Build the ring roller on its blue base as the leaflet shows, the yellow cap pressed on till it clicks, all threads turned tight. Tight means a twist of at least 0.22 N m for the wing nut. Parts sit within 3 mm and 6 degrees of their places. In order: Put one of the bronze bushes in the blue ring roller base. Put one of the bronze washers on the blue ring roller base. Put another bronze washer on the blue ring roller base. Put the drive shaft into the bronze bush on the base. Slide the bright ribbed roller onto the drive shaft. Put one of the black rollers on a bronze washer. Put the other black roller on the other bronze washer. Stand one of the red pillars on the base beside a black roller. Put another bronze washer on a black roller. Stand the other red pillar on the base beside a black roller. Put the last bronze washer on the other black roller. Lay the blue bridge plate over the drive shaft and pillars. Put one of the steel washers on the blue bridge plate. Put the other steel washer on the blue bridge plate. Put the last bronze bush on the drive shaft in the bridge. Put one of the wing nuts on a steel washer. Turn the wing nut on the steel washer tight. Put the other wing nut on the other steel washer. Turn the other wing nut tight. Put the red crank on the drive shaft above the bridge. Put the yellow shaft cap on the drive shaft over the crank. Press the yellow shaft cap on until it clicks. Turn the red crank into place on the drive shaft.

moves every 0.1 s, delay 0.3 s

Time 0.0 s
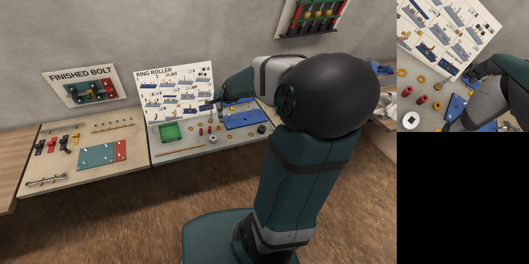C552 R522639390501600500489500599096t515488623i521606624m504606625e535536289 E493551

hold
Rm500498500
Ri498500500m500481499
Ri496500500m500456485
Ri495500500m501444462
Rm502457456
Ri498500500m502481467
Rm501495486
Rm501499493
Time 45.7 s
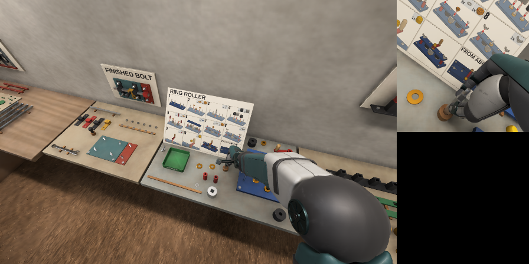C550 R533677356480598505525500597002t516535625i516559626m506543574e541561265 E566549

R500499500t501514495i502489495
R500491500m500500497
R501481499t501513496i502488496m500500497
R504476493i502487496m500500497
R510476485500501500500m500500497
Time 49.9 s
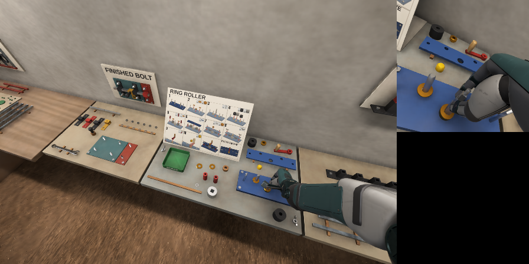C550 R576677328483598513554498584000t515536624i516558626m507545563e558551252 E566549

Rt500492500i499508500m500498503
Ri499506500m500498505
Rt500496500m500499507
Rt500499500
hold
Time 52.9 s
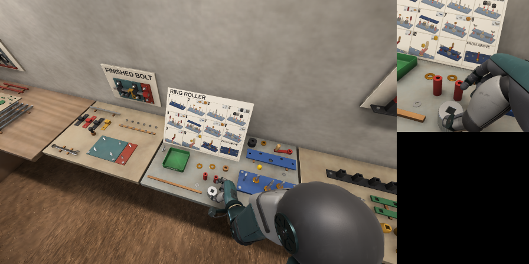C550 R517680324453580538542483589034t515513624i515580626m506544575e534558262 E566549

R499501500
R496508501501500502500
R494515501502501503500
R496520501
R498520500500500501500
R499512499
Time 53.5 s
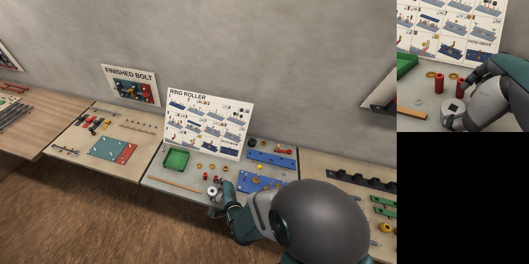C550 R515684324451578539543482589034t515513624i515580626m506544575e533562265 E566549

R500504500
hold
Rt500506500i500495500
hold
Rt500506500i500495500
Rt500504500i500494500
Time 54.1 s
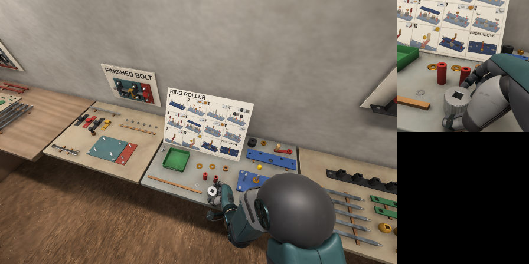C550 R515689324451578539543483589034t515513624i515580626m506544575e532567269 E566549

Rt500504500i500499500
Rt500502499i501495499m500500499
Rt500505499i501493498m500500497
R499499500498497496500
R499498501496494491500t500507499i500493499m500500497
R499498501496493489500m500500497
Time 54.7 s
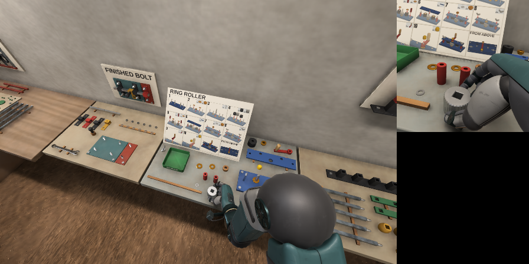C550 R515689324451578539543483589025t515519624i515574625m506544573e532567269 E566549

R499498501496492489500m500500497
R499498501496492488500m500500497
R499498501497491488500
R498498501498491488500i501493499m500500497
R498499501498490488500
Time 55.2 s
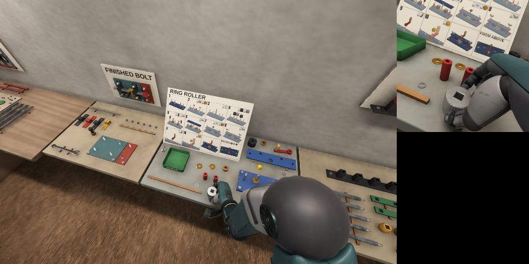C550 R515689324464590526526483595025t515519624i514574625m506544568e532562265 E566549

R498499500498490488500
R499499500499490489500
R499499500499494493500
hold
hold
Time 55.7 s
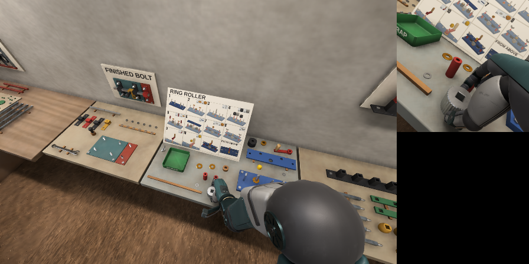C550 R515689325478596519507483598025t515519624i514574625m506544566e532559263 E566549

R500499500501500500500t500508499i501491499
Rt501513498i502486498
R500495500t501517496i502482496m500501498
R501490499t501518496
R505484500500501500500t501519496m500501498
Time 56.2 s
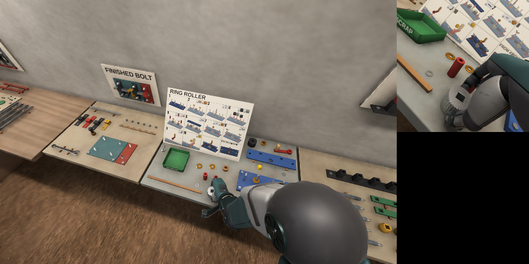C550 R514688325480596518504482598024t515519624i515574625m506544566e532559262 E566549

R512480500500503500500i503483496
R526476501500506500500m500500499
R540475502500509500500
R548475502500511500500
R550476503500511500500
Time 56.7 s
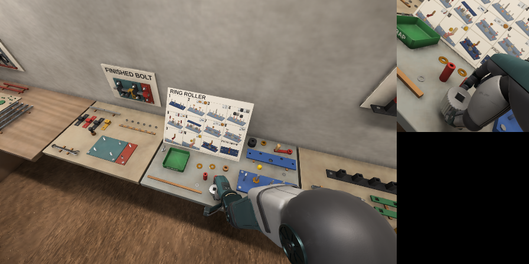C550 R520680325481596519509483598024t515520624i515573625m506545564e536553256 E566549

R550477503500511499500
R551477503500511499500
R551477502500512500500
R551476502500512500500
R551476502500511499500
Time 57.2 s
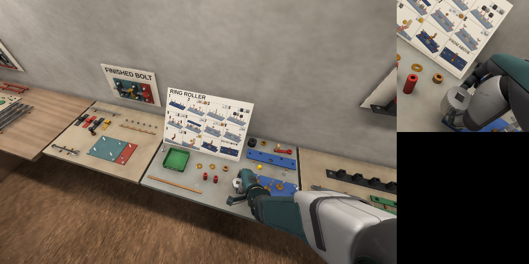C550 R545668326485596522528483594024t515520624i515573625m506545563e546545246 E566549

R551478503500510499500
R546485502500510500500
R537493501500508500500
R522502501
R509507500
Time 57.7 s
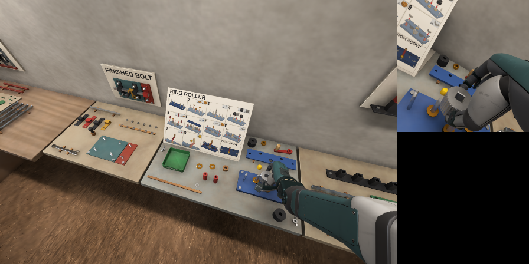C550 R570658327489596525546483587024t514520624i515573625m506545563e552542238 E566549

R503506499t503519496
hold
hold
hold
R500502500501503503500
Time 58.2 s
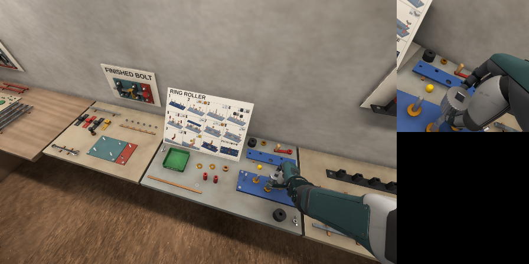C550 R576660327491596525549483585024t515520624i515573625m506545563e554543239 E566549

R501505500501505505500
R501507499501504504500
R500508499
R500510499
R500512500
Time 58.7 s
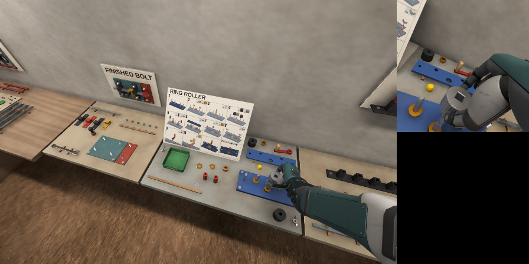C550 R576662328487595527555484582024t515520624i515573625m506545563e555544241 E566549

R500514500
R500515500
R500515500
R500514500
R500512499
